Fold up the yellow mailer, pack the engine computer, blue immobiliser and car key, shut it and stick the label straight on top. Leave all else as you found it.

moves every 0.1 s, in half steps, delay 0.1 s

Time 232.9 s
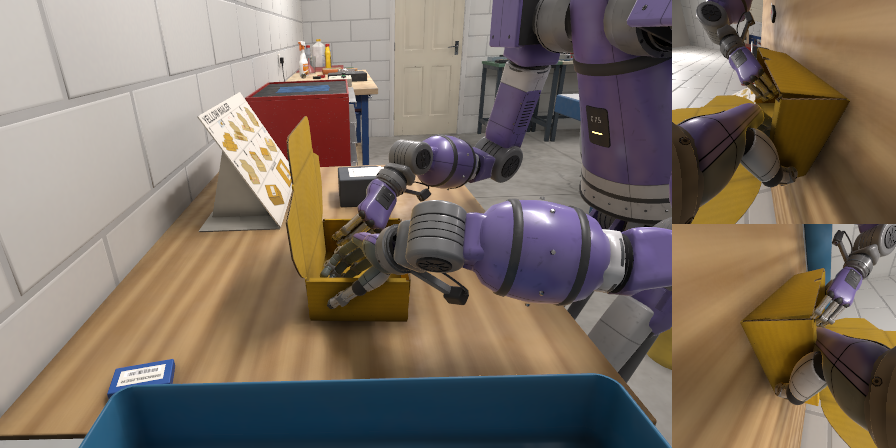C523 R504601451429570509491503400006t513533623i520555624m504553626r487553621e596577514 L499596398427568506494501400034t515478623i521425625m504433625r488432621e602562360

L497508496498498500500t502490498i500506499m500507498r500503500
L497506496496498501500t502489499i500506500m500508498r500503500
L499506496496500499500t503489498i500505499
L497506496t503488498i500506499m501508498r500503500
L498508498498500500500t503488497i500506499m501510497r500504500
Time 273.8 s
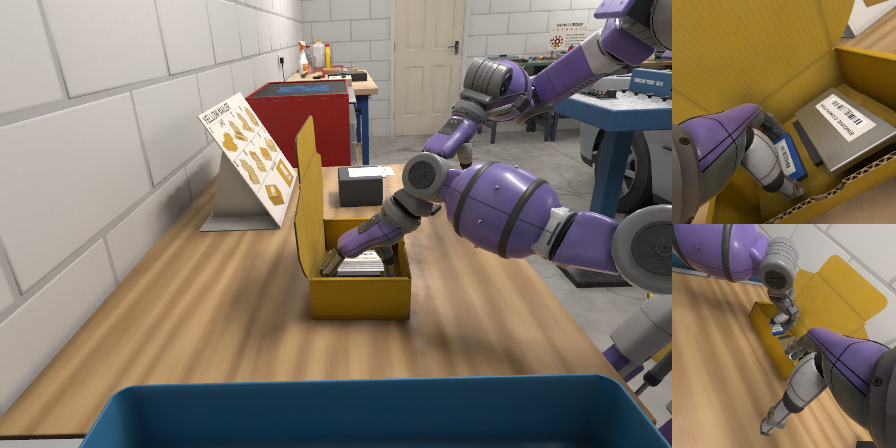C523 R552575450500600500415500447096t515488623i521606624m504606625r488607622e616545522 L509602412498600500600502494076t515500624i521409625m504409625r487408622e590563360

Lt500501500
hold
hold
hold
R502504538500524500500t500503501i500498501m500496500r500496500 L504458499
R506508574500548502500t500509502i500493502m500490500r500490500 L508414499
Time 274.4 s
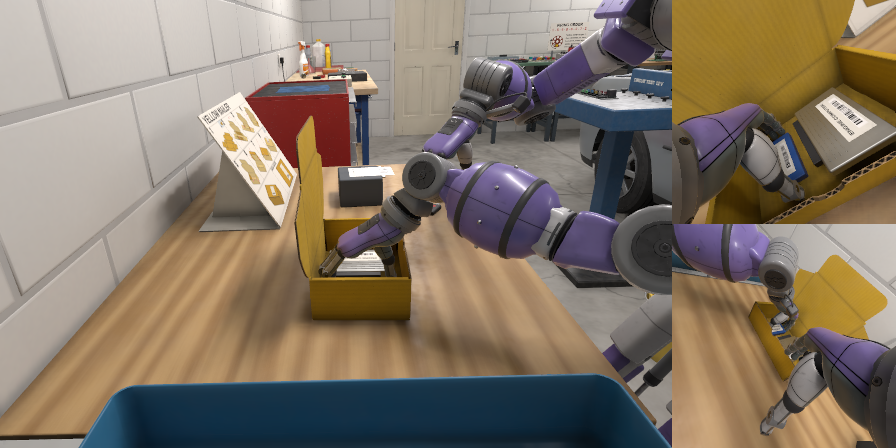C523 R552575450500600500414500448096t515488623i521606624m504606625r488607622e616545522 L509602412498600500600502494084t515503624i521404625m504404625r487404622e590563360

R509508592500560502500t500510501i500491501m500488500r500489500 L510392498e471474485
R507508592500560502500t500511500i500490500m500490500r500490500 L517400493e470472481
R505508592500560502500t500504500i500496500m500495500r500496500 L530424471500504498500
R507508590500560502500t500504500i500495500m500497500r500497500 L548452447500508498500
R509508588500560502500t500509501i500494501m500497500 L563476429500510498500
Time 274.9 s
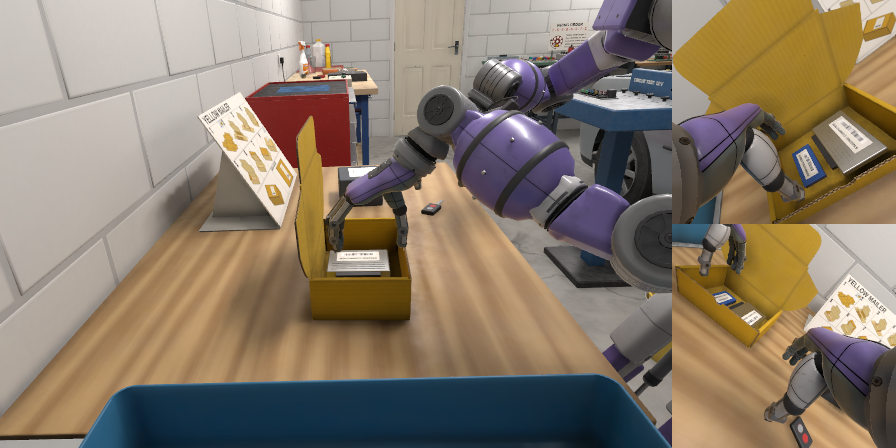C523 R554577474498600500400498500078t515500624i521594625m504592625r488593622e629540530 L514579408498600500600502492084t515503624i521404625m504404625r487404622e586558355

R509508588502558502500t500502500i500499500m500499500 L568486422500512498500
R507510590502560500500t500507500i500496500m500498500 L571492415499512496500
R506514584500556500500t500497499i500501499m500501500 L571492417499512496500
R506528570500546502500i500501500 L573492417500512498500
R505546552502534500500 L568492422500512498500
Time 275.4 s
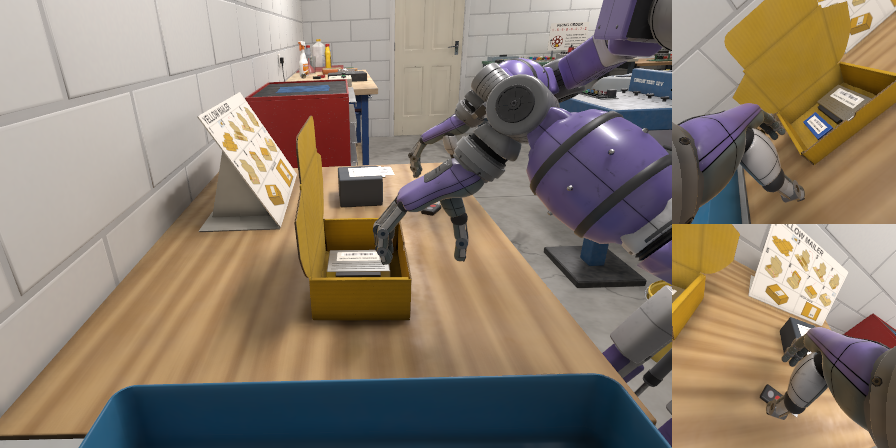C523 R555579495498600501411498546067t515507625i521589625m504590625r488592622e637536533 L530575390499600500599501483084t515503624i521404625m504404625r487404622e599560334

R503568528502518500500e508522488 L544494450
R501576508502506500500
R500554502
R500522500 L498502500
hold
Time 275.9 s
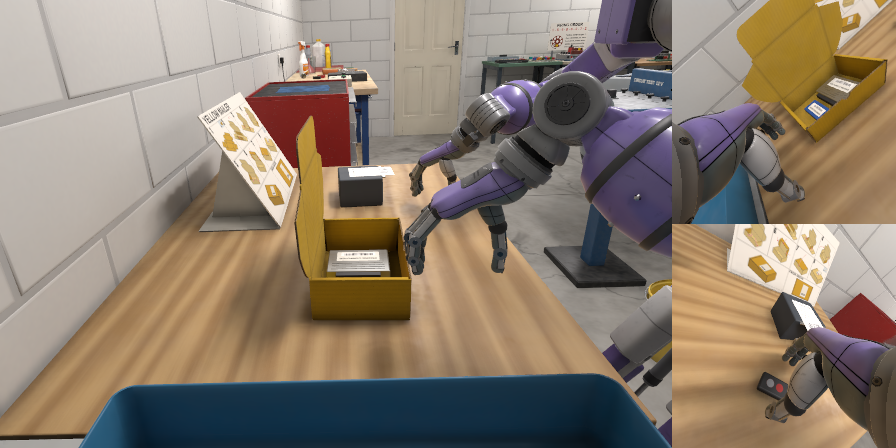C523 R556595502498600502420497559073t515503624i521591626m504591625r488592622e640541531 L540574379500600500598500478084t515503624i521404625m504404625r487404622e608558322

hold
hold
hold
R498526502500486500500
R499548504500474500500
R501548504500480500500
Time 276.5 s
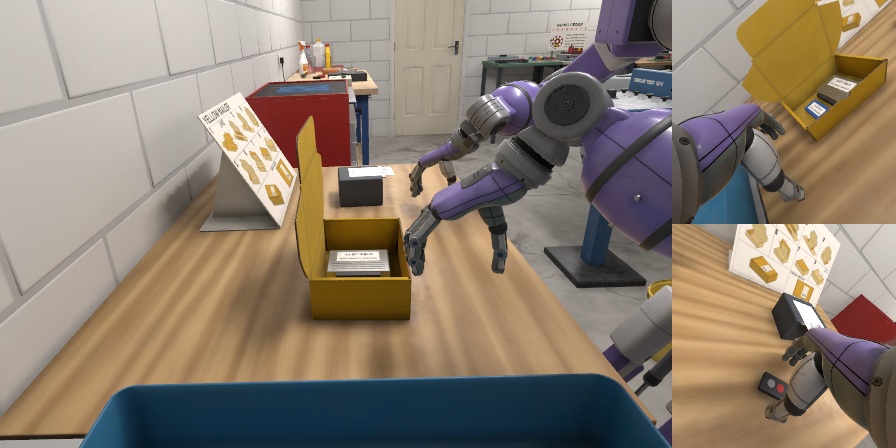C523 R556596502497600502418497556073t515503624i521591626m504591625r488592622e640541531 L540574379500600500598500478084t515503624i521404625m504404625r487404622e608558322

R500530502498492500500
hold
R502508500500500500500
Rt501500501 L500500500
hold
Rt501505501i500498500m500497500r500498500
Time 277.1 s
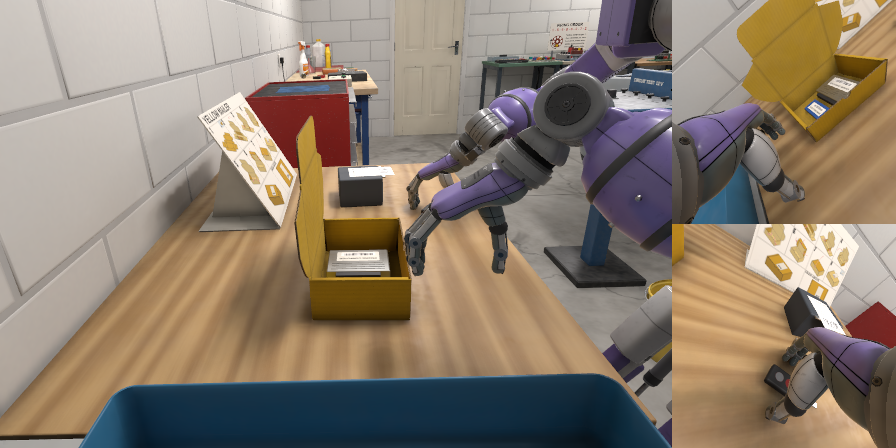C523 R556603503498600501413497549074t514503624i521591626m504591625r488592622e642541531 L540574379500600500598500478084t515503624i521404625m504404625r487404622e608558322

R502506500t501511500i500493500m500492500r500492500
Ri500489500m500488500r500489500
R502504500t501511500i500489500m500488500r500489500
Rt500512500i500489500m500488500r500488500
Rt500512500i500488500m500488500r500488500
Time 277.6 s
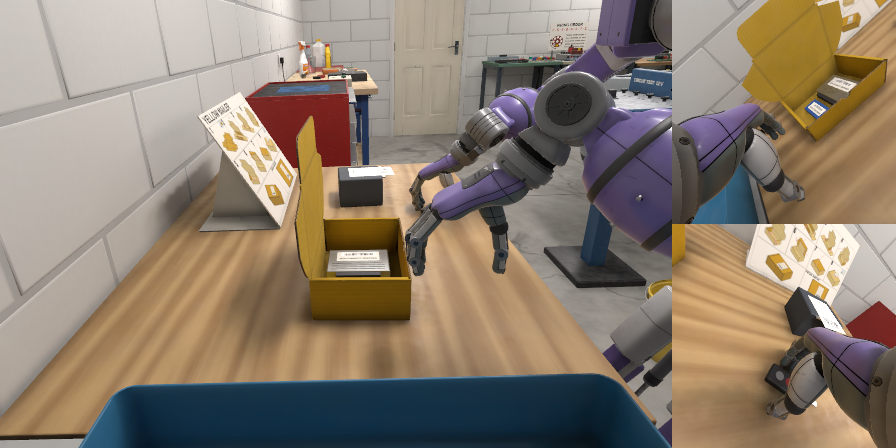C523 R556603502498600501413498548058t515507624i521580626m504579625r488581622e642540531 L540574379500600500598500478084t515503624i521404625m504404625r487404622e608558322

Rt500511500i500487500m500489500r500488500
Rt501511500i500494500m500495500r500494500
Rt501512500i500496500m500497500r500496500
Rt501513500
Rt501510500
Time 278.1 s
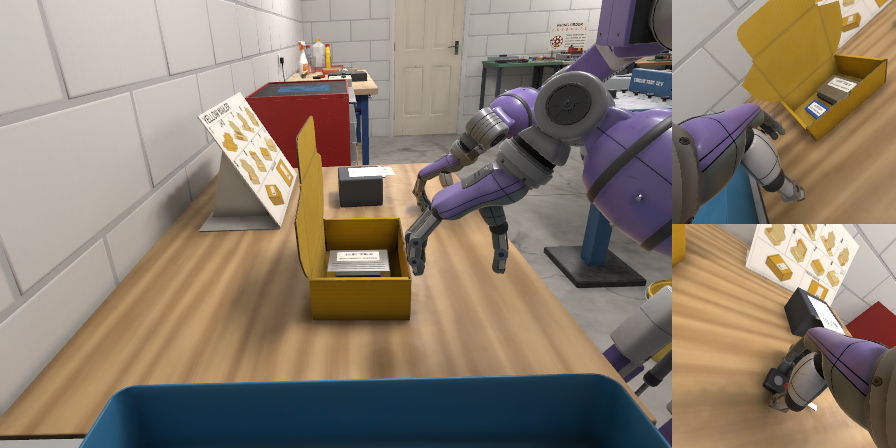C523 R556602502498600501413498548034t514517625i521566626m504565626r488566622e642540531 L540574379500600500598500478084t515503624i521404625m504404625r487404622e608558322

Rt501513498i500491498m500495499r500494500
Rt502524493i499483495m500491497r500492500
Rt503535487i499478491m500488495r500491498
R500504500t503534488i499482493m500491496r500494498
R500488500t503534489i500481493m501491497
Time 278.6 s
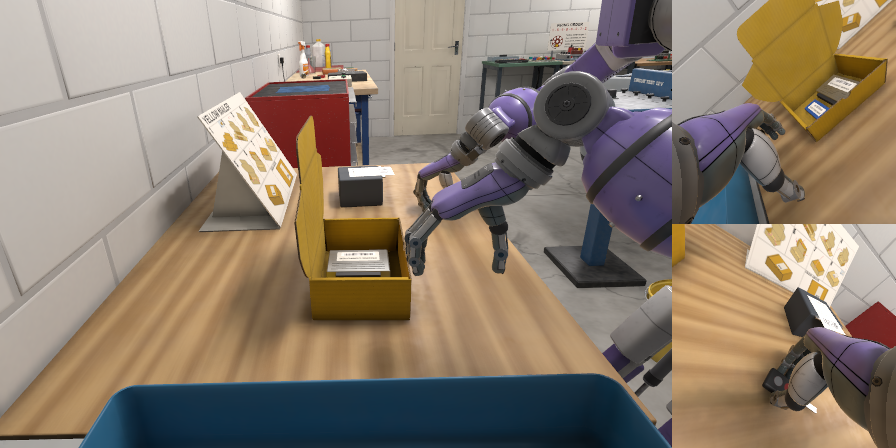C523 R556603502498600501413497548027t515520624i520562625m504561625r487560622e642540531 L540574379500600500598500478084t515503624i521404625m504404625r487404622e608558322

R500466500t502535489
R498432500t501532490i499481493
R498410498t500527493i498485495m500493498
R498408490500498500500t499521495i499488496m500495498r501497499e485454521
R494420477500494500500t499517497i500490498m500496499
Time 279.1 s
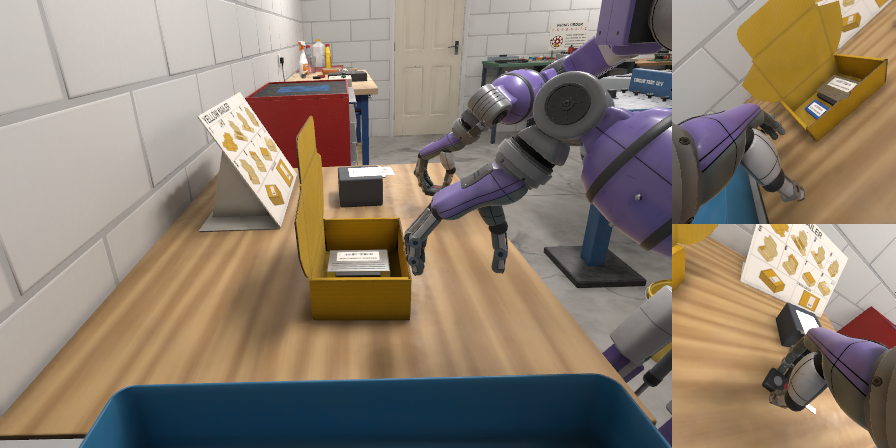C523 R556588502497600501413497549028t516520625i520563626m504562626r487560622e641534534 L540574379500600500598500478084t515503624i521404625m504404625r487404622e608558322

R486442454500488500500t498513498i500492498m500497499r500498499
R481468432500484500500t498512498i500493498m500498499
R477486413500480500500t498510498i500494498r500498499
R473496401500478500500t499511498
R473500397500476498500t499516497i500493498m500497499
